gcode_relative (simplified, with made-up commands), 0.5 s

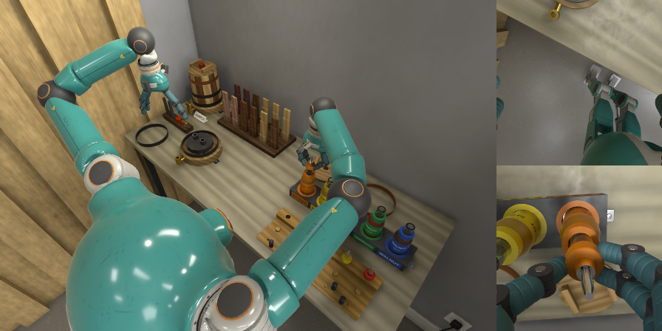R 577 -25 1001, 1 4 -100, 1 100 4, 20, tips 0 -16 144, 12 22 146, -12 19 146. L 304 398 1173, 0 0 -100, 42 -91 1, 126, tips 0 75 145, 12 -74 147, -12 -74 147. Base. Camera -46 -370 1726, 47 51 -72, 70 -72 -5

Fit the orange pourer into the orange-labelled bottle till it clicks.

T1 G91 G1 X0.0 Y-0.2 Z-3.6 A0.0 B0.0 C0.0 S5.1
